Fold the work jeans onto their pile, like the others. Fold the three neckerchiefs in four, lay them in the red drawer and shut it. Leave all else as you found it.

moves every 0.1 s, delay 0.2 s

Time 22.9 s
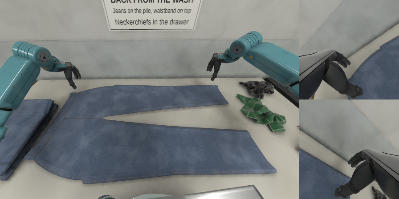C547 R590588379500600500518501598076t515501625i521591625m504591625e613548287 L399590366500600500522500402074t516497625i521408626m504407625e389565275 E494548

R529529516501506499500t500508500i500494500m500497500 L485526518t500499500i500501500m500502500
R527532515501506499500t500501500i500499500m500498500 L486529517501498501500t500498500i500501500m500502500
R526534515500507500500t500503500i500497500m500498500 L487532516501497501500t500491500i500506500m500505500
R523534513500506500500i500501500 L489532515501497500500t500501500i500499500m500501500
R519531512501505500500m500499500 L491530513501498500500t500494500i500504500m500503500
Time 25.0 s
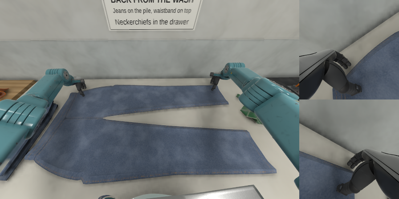C547 R614623393500600500536500593063t515508625i521586625m504586625e583557304 L387623382500600500529500404064t515492625i521414626m504414625e409563289 E494548

hold
R500500500
hold
hold
R500500500
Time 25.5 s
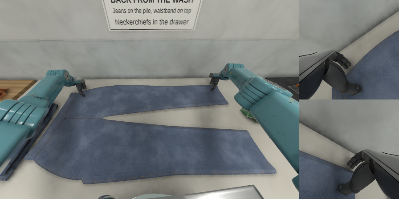C547 R614623394500600501536499593063t515508625i521586625m504586625e582557305 L387624382500600500530500404064t515492625i521414626m504414625e409563289 E494548

hold
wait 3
R500502499499500500500 L500501500
R500503499 L500503500
R500503499
hold
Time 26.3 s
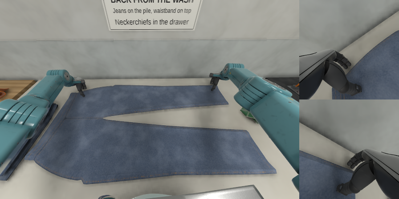C547 R614624393500600500536500593063t515508625i521586625m504586625e583558304 L387624382500600500529500404064t515492625i521414626m504414625e409563290 E494548

hold
Lt500500499
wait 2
Re497500501
hold
R500499501
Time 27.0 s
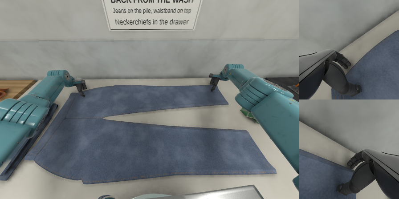C547 R614624393500600500536500593063t515508625i521586625m504586625e583558304 L387624382500600500529500404064t515492624i521414626m504414625e410563290 E494548

hold
hold
R500500501 L500500500
hold
Re507501498
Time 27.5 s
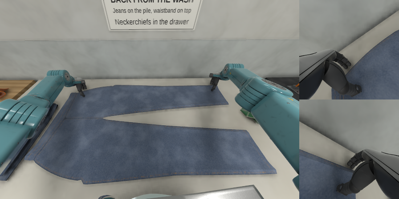C547 R614624393500600500536500593063t515508625i521586625m504586625e583558304 L387624382500600500529500404064t515492624i521414626m504414625e409563290 E494548

Re513501495
hold
hold
hold
hold
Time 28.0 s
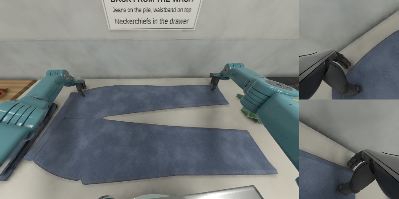C547 R614623393500600500536500593063t515508625i521586625m504586625e586558303 L387623382500600500530500404064t515492624i521414626m504414625e408564289 E494548

Re506501498
hold
hold
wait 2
R500501500 L500501500
R500503500 L500502500
